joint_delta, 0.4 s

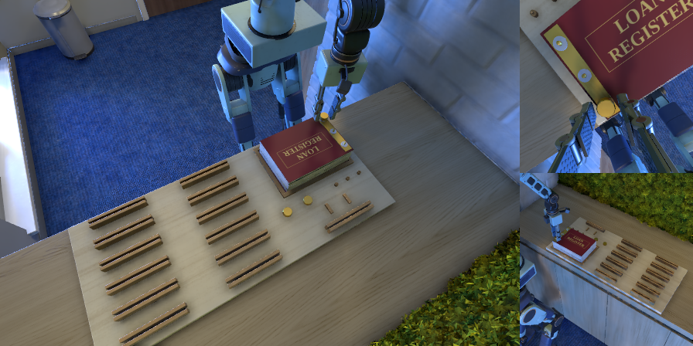R joints -23 14 -28 135 12 33 6, 360 -18 112, 1 0 -100, -34 -94 0, 33. Torso joints 388. Base. Camera 716 -445 687, -41 26 -87, 49 87 3

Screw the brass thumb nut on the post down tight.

R586493595499458497030500 T501
